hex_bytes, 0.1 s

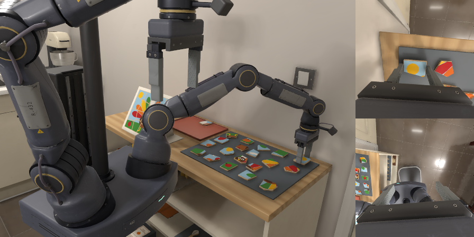R 0 133 528, 0 100 0, -55 0 -84, 110. L 525 554 1056, 0 100 0, -74 0 -67, 61. Base. Camera 587, 1 35 94, 100 -2 0

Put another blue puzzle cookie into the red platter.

80080080080080080000079E8097CF8058047E37C6800800800
